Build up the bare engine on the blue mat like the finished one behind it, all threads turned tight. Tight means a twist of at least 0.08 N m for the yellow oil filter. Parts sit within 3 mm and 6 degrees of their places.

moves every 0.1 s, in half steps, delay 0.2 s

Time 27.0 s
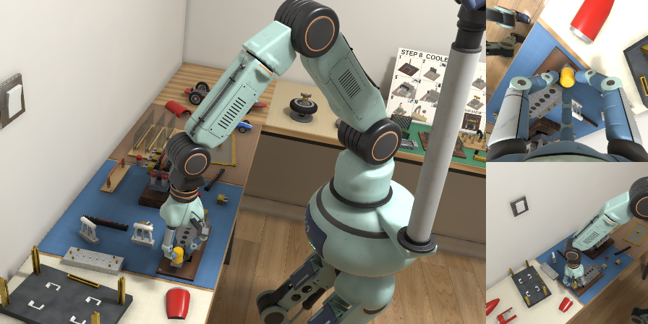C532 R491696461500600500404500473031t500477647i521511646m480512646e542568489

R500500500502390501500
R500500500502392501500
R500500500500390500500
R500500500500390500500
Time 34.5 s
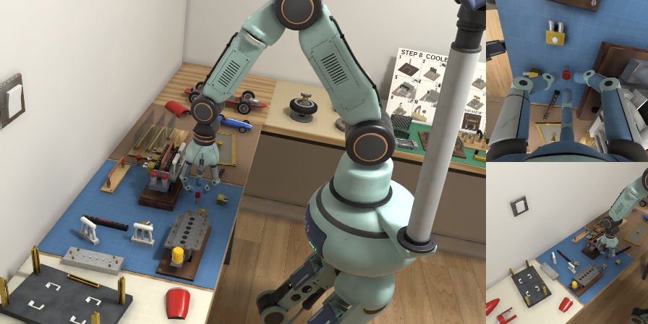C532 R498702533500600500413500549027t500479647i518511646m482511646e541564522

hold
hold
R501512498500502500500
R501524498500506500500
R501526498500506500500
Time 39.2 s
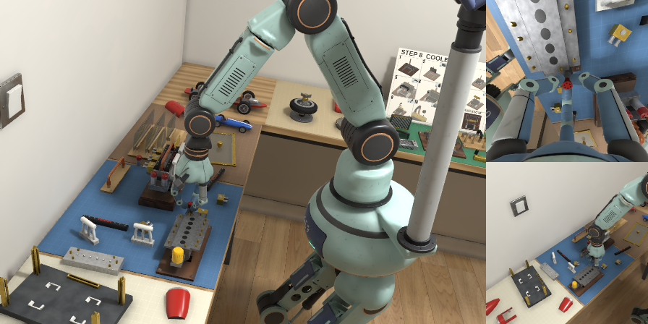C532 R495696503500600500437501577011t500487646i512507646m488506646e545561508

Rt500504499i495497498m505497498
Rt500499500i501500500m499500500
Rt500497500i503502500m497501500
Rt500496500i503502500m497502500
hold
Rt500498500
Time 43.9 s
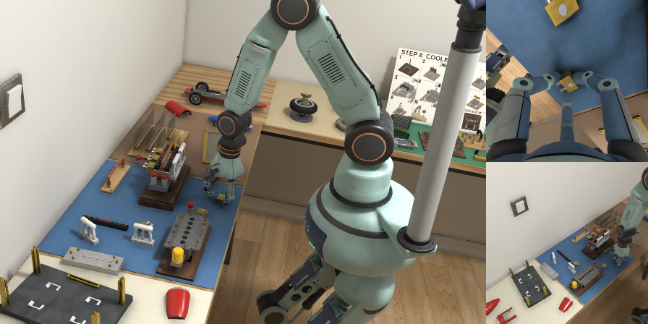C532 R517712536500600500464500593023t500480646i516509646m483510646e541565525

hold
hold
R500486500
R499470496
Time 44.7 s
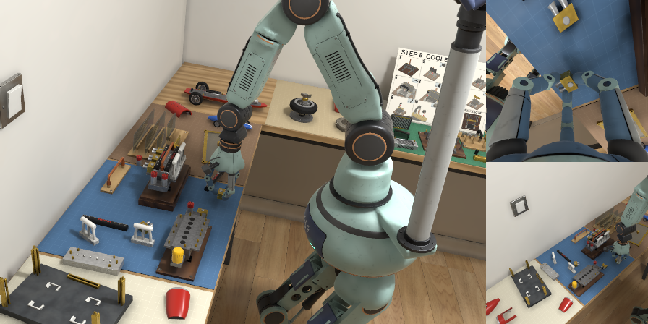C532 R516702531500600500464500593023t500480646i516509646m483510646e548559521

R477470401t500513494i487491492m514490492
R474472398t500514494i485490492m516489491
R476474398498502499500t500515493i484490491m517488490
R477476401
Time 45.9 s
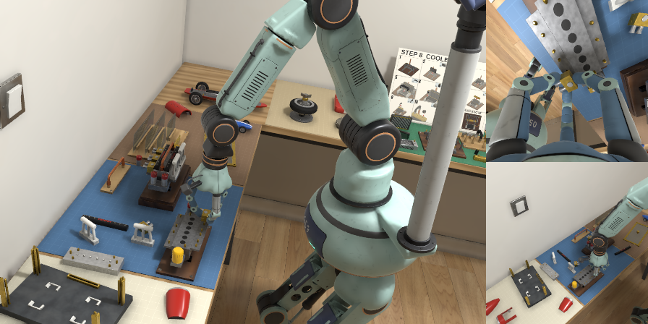C532 R506693491500600500466500594023t500480646i516509646m483510646e553557504

hold
R499504502
R497508501
R497510501
R500510500
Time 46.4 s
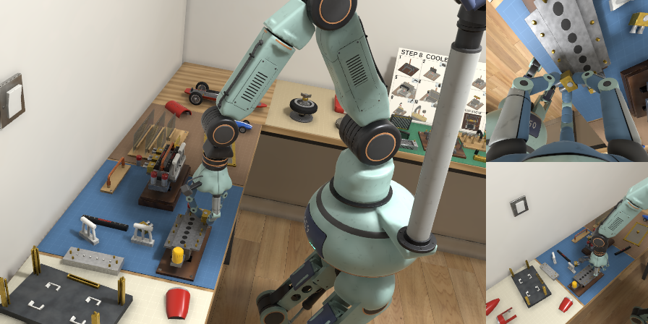C532 R506694491500600500466500594023t500480646i516509646m483510646e552557504

R502508501
R500508500
R500508500
R500508500
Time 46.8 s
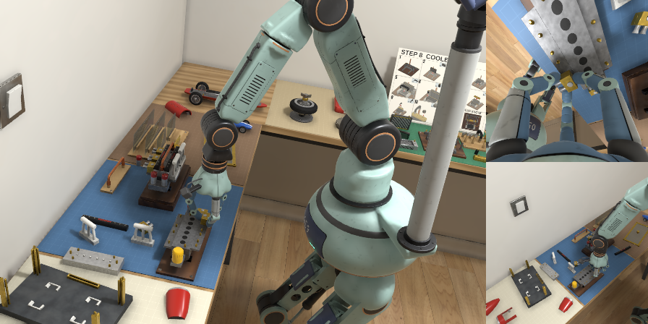C532 R506696491500600500466500594023t500480646i516509646m483510646e550558503

hold
Ri490492494m511490493
Rt500513494i488491493m513489492
Rt500514493i486490492m515488491
Rt500512495i489492494m512490493
R500502500t500504498i496497498m504497498
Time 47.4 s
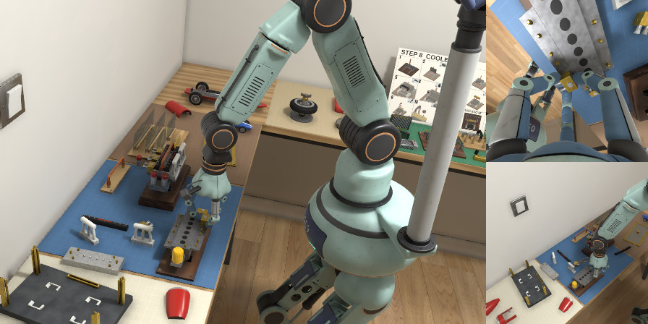C532 R506696491500600500466500594024t500479646i516509646m483510646e550559503

R500500500t500499500i501501500m499501500
Rt500497500i502501500m498501500
Rt500498500
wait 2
R500486500
R499472502500498500500t500499500i501501500m499500500
R500464513500490500500
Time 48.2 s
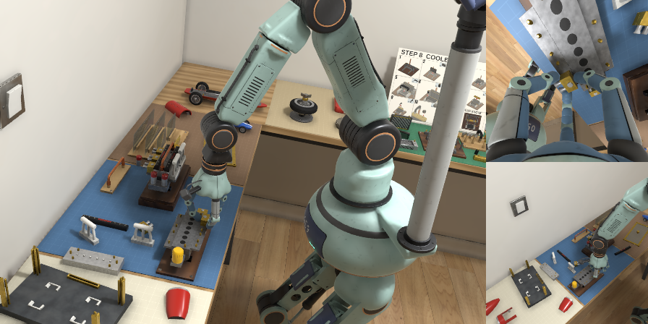C532 R506696491500600500466500594028t500477646i518510646m481511646e551558503

R497466527500478500500i502501500m499501500
R494476542500470500500t500499500i502501500m499501500
R494490553500464500500i502501501m499501501
R492500559501462498500i502501501m499501501
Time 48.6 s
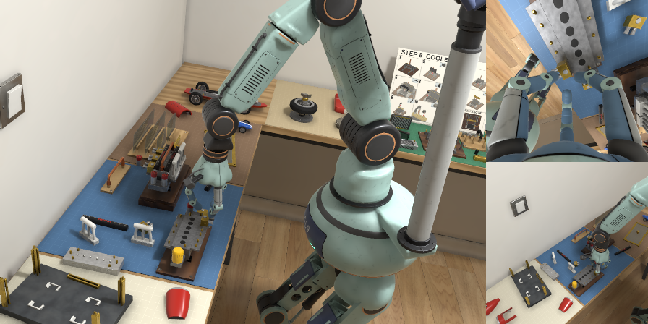C532 R505689496500600500453500588031t500476646i519511646m480512646e556555507

R492504559503462499500
R492510559502462501500m499500500
R494520553500464500500
R495534545500462500500
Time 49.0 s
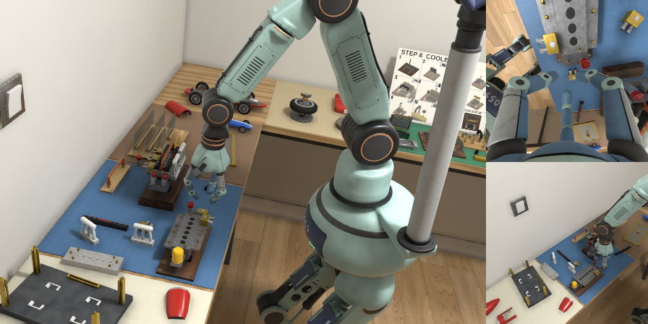C532 R504689509500600500430500571033t500476646i521512647m479513647e554555511

R495546532502464501500
R496556518502476501500
R497560508502490501500
R499544502
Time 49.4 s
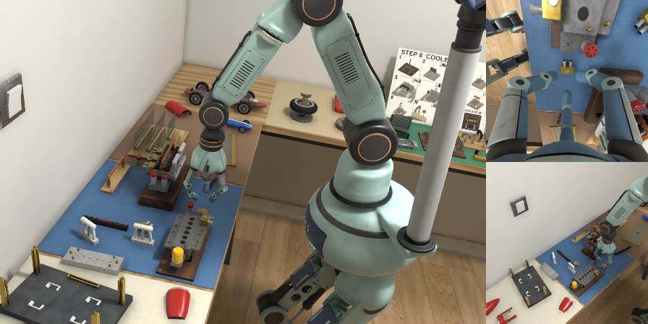C532 R503699516500600500415500553033t500476646i521512647m478512647e546560514

R500526500500498500500
R502512501
R500506500
hold
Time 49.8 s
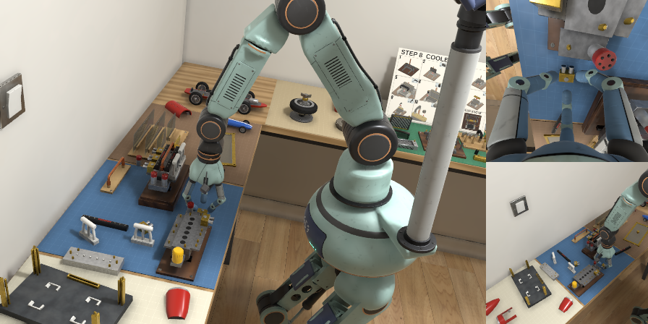C532 R503706517500600500414500551033t500476646i521512647m478512647e541564514

hold
hold
R500504500500506500500
R501510498500512500500
R501514498500516500500
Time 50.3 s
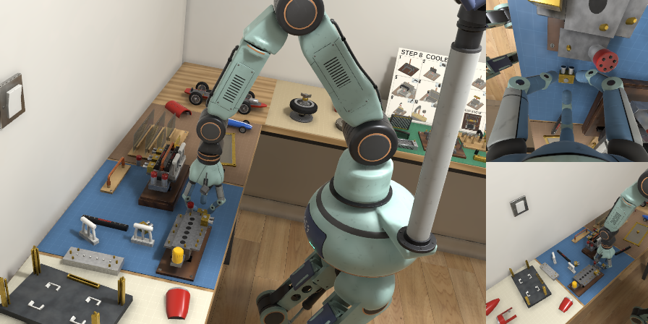C532 R503706517500600500414500552033t500476646i521512647m478512647e540565514

R500516500500516500500
R500518500499510502500
R500518500
R502512501
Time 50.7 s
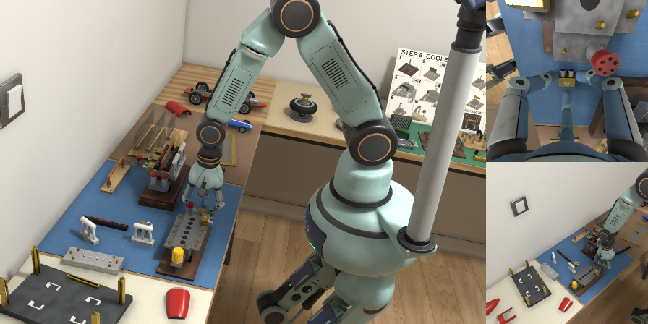C532 R503709516500600500420500560033t500476646i521512647m478512647e538567514

hold
R500500500
Rt500504500i496498500m504498500
hold
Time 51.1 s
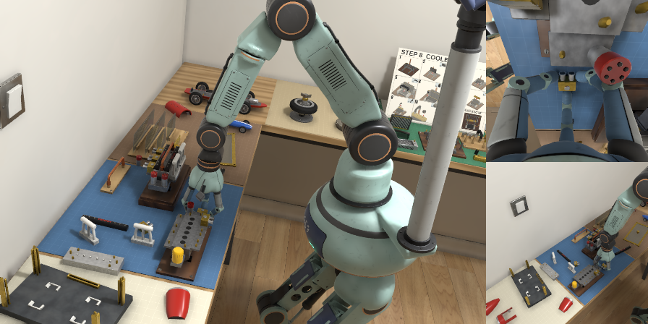C532 R503711517500600500421500561033t500476646i521512647m478512647e537568514

Ri496497500m504498500
Rt500499500i500499500m505497500
hold
Rm502499500
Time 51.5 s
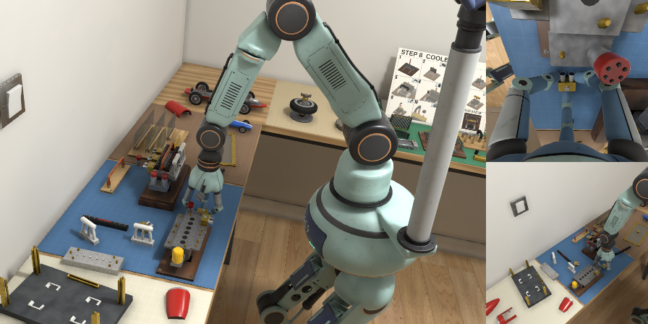C532 R503711516500600500421500561027t500478646i518511647m482510647e537568514

Rt500506498i491495496m507496496
Rt500512496i484492493m513493493
Rt500514495i482490491m516491491
hold
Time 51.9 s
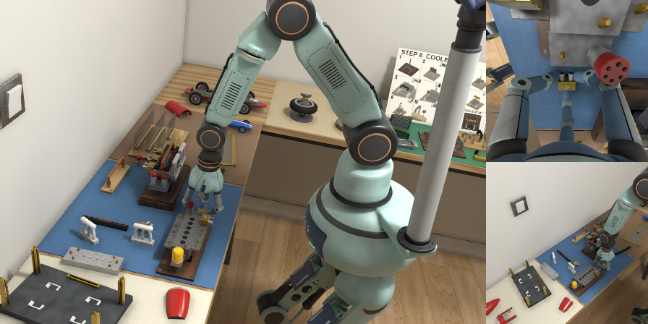C532 R503711516500600500421500561023t500479646i518510646m485509646e537568514

Rt500510496i487493493m512493493
hold
hold
R500486500
R500468500
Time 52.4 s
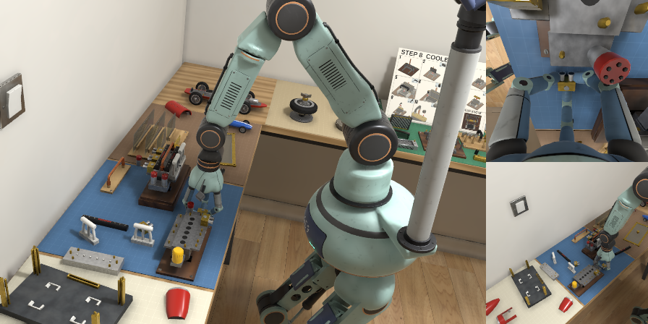C532 R503711516500600500421500561023t500479646i517510646m485509646e537568514

R501442498
R501422496501498498500
R501428490501484498500
R500448483500470500500t500511495i485491492m515493492
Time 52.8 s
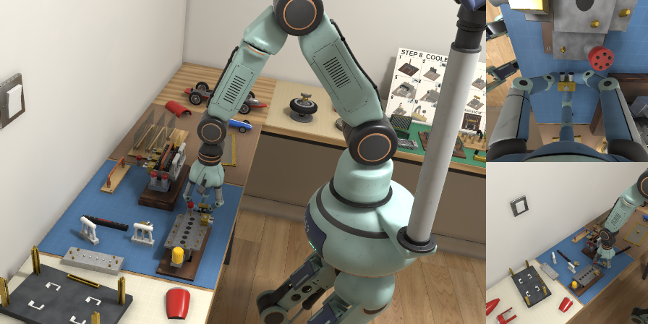C532 R503702516500600500421500561023t500479646i517510646m484509646e546560514

R498464474500464500500t500513494i484490491m516492491
R499470468500462500500t500514493i482489490m518490490
R501476462500460500500
R502482458501462498500
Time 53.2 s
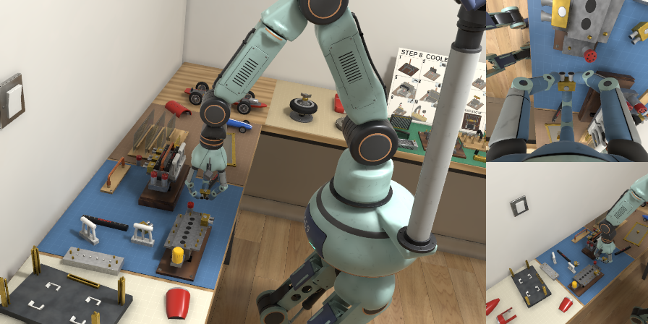C532 R503691512500600500409500542022t500480646i517510646m485509646e553556512

R501488456501462498500
R499492455500462500500t500509496i487493494m512493494
R499492455500462500500
R499492453498462499500
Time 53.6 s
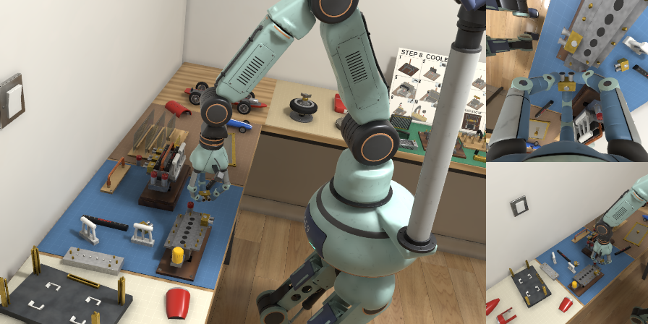C532 R503688503500600501401500514022t500480646i517510646m485509646e555555508

R499494453498462499500
R501494456500464500500
R501492456500462500500
R499492455500462500500
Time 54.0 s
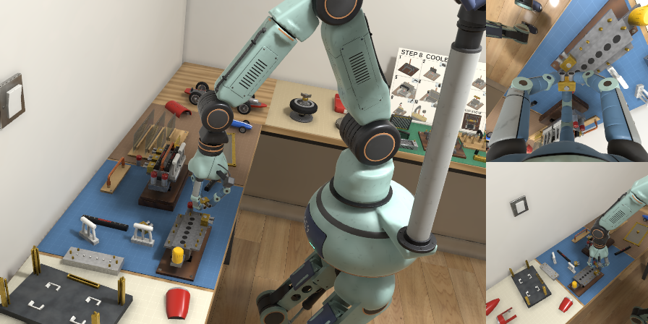C532 R503686493500600500401500486023t500480646i517510646m485509646e556555505

R499492453498462499500
R501494456498462499500
R501496456500462500500
R499500453500462500500
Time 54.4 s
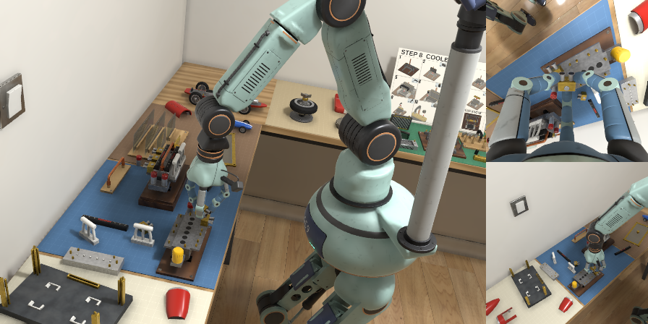C532 R503685483500600500409500458023t500480646i517510646m485509646e556555502

R499508455500462500500
R499518461500464500500
R500526475498468499500
R501528485497474501500
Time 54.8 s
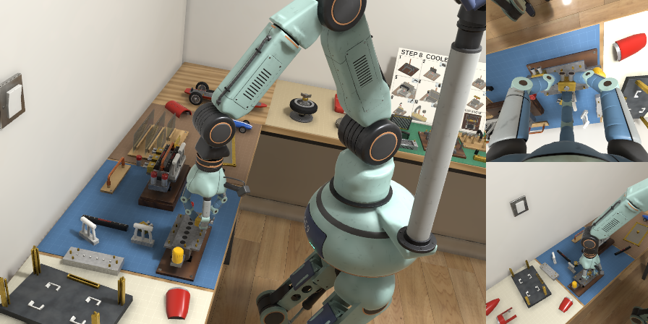C532 R503686474500600501425501434023t500480646i517510646m485509646e554557498

R500526494499484502500
R499520497
R500514500
R500508500
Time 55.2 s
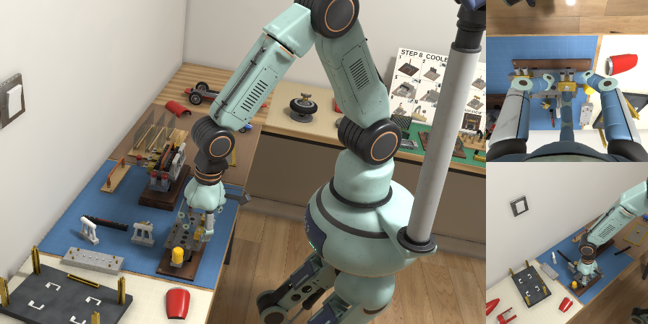C532 R503691471500600500436500423023t500480646i517510646m485509646e551560495

hold
hold
hold
R500504500m512494494
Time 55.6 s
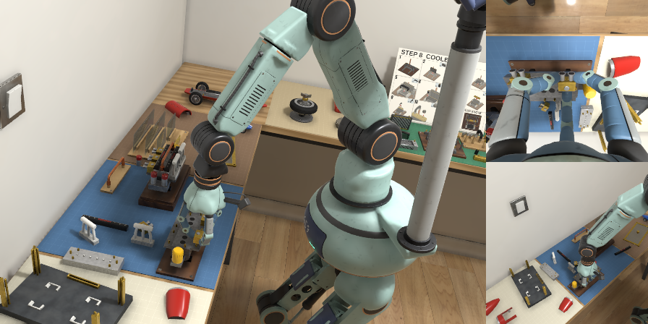C532 R503693471500600500436500423023t500480646i517510646m485509646e550560495

R500508500500502500500
R500510500
R500510500
R500508500
R502508501
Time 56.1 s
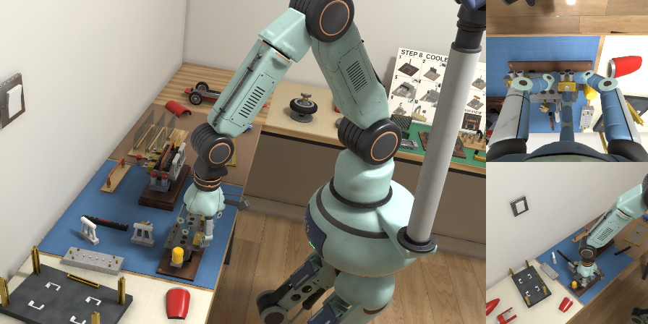C532 R503695470500600500435500424023t500480646i517510646m485509646e549561495

R502508501t499510495i485492492m513493493
R502508501t499511495i484491492m514493493
R502506501t499512494i483490490m516491491
Rt499514494i481489489m518490490
